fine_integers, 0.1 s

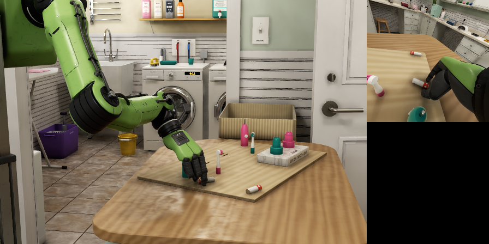R 284 -444 884, 27 -10 -96, -35 -94 0, 14, tips 15 27 124, 15 68 126, 6 43 74, -10 40 67. Base. Camera -711 -1299 1292, 72 66 -19, 67 -74 -1
28420,-44384,88401,30079,-5458,4431,1384,1487,2660,12438,1528,6774,12582,595,4315,7437,-1002,4020,6657,0,0,0

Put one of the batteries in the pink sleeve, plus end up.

28363,-44434,88124,30059,-5464,4405,1411,1487,2664,12465,1514,6737,12577,585,4332,7486,-1002,4021,6690,-1,0,2
